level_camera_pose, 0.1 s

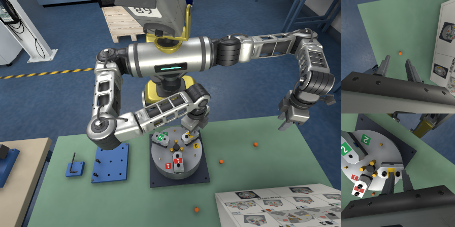R 59 610 352, 0 100 0, 67 0 75, 20. L 392 576 356, 0 100 0, -28 0 -96, 42. Base. Camera 757, -5 81 58, 100 6 0
R515652338500600500567500575020 L598644339500600500472500404042 B500500500

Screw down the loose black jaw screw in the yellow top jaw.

R515652338500600500567500574000
